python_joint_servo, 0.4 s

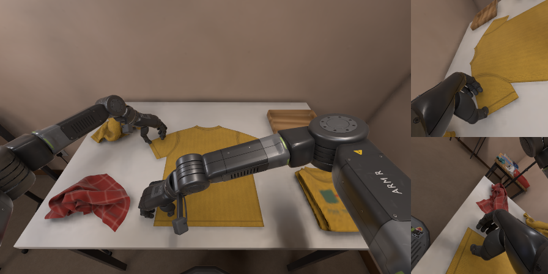R joints 86 11 -104 108 67 -41 15, 308 135 815, 0 0 -100, 1 100 0, 39, tips 15 20 125, 21 73 125, 4 74 125, -12 74 122, -27 76 109. L joints 76 38 -79 63 102 -53 -43, 613 209 814, 0 0 -100, -53 85 0, 37, tips 15 -21 124, 21 -73 125, 4 -73 125, -12 -74 122, -27 -76 109. Torso joints 257. Base. Head 0 42. Camera 113 2 1347, 69 0 -72, 0 -100 0
right.servo_j([1.493, 0.185, -1.823, 1.883, 1.176, -0.722, 0.269])
right.gripper.move(0.039)
right.move_thumb(0.015, 0.020, 0.125)
right.move_index(0.021, 0.073, 0.125)
right.move_middle(0.004, 0.074, 0.125)
right.move_ring(-0.012, 0.074, 0.122)
right.move_little(-0.027, 0.076, 0.109)
left.servo_j([1.318, 0.669, -1.378, 1.107, 1.777, -0.929, -0.752])
left.gripper.move(0.037)
left.move_thumb(0.015, -0.021, 0.124)
left.move_index(0.021, -0.073, 0.125)
left.move_middle(0.004, -0.073, 0.125)
left.move_ring(-0.012, -0.074, 0.122)
left.move_little(-0.027, -0.076, 0.109)
torso.move(0.257)
base.move(0.000, 0.000, 0.000)
head.move(0.000, 0.732)

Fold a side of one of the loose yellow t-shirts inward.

right.servo_j([1.485, 0.186, -1.826, 1.878, 1.173, -0.711, 0.259])
left.servo_j([1.314, 0.665, -1.377, 1.100, 1.777, -0.926, -0.758])
left.gripper.move(0.038)
left.move_thumb(0.015, -0.020, 0.124)
head.move(-0.003, 0.731)
